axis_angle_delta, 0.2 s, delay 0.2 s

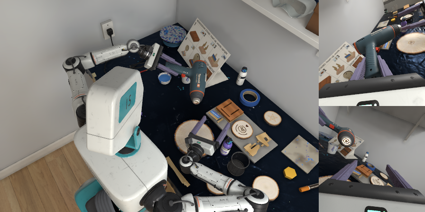R 514 -67 158, 97 25 -1, 23 -91 34, 112. L 577 269 208, 56 -66 -51, -83 -46 -32, 42. Base. Camera -114 -390 1197, 38 44 -81, 76 -66 0

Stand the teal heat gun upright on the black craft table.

right position: 0.2 0.6 0.3; rotation: 0.38 0.41 0.83 0.9
left position: -0.8 -2.0 -1.2; rotation: -0.55 0.83 -0.12 22.8; gripper: 3.3
base: 0.0 0.0 0.0
